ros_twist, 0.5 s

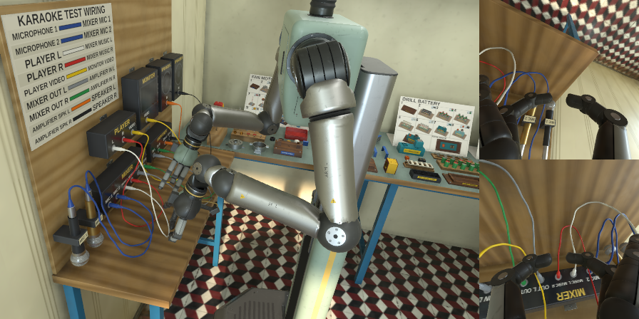R 447 -45 153, 36 12 -92, 5 99 15, 19, tips 0 -19 129, 23 103 129, 0 18 130, -23 102 129. L 398 227 152, 39 8 -92, -21 98 0, 19, tips 0 19 129, 23 -102 129, 0 -18 131, -23 -102 129. Base. Camera 228 974 821, 0 -88 -48, -99 -5 9

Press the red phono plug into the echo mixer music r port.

right_twist: {linear: {x: -0.177, y: -0.054, z: 0.004}, angular: {x: 0.00, y: -0.01, z: -0.30}}
right_gripper: {position: 0.019}
right_thumb: {thumb_x: 0.000, thumb_y: 0.000, thumb_z: 0.000}
right_index: {index_x: 0.000, index_y: 0.000, index_z: 0.000}
right_middle: {middle_x: 0.000, middle_y: 0.000, middle_z: 0.000}
right_ring: {ring_x: 0.000, ring_y: 0.000, ring_z: 0.000}
left_twist: {linear: {x: 0.000, y: -0.001, z: 0.000}, angular: {x: 0.00, y: 0.00, z: 0.00}}
left_gripper: {position: 0.019}
left_thumb: {thumb_x: 0.000, thumb_y: 0.000, thumb_z: 0.000}
left_index: {index_x: 0.000, index_y: 0.000, index_z: 0.000}
left_middle: {middle_x: 0.000, middle_y: 0.000, middle_z: 0.000}
left_ring: {ring_x: 0.000, ring_y: 0.000, ring_z: 0.000}
cmd_vel: {linear: {x: 0.000, y: 0.000}, angular: {z: 0.000}}
